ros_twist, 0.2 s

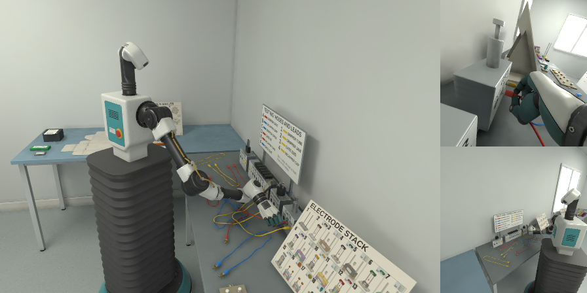R 251 -720 37, 11 -54 -84, -62 -70 36, 0, tips 16 43 104, 19 51 107, 7 45 63, -10 43 56, -22 42 51. Base. Camera -767 -1162 846, 73 58 -37, 64 -77 4

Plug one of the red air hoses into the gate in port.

twist: {linear: {x: -0.037, y: 0.015, z: -0.001}, angular: {x: 0.03, y: 0.07, z: 0.11}}
gripper: {position: 0.000}
thumb: {thumb_x: 0.000, thumb_y: 0.000, thumb_z: 0.000}
index: {index_x: 0.000, index_y: 0.000, index_z: 0.000}
middle: {middle_x: 0.000, middle_y: 0.000, middle_z: 0.000}
ring: {ring_x: 0.000, ring_y: 0.000, ring_z: 0.000}
little: {little_x: 0.000, little_y: 0.000, little_z: 0.000}
cmd_vel: {linear: {x: 0.002, y: -0.001}, angular: {z: 0.01}}
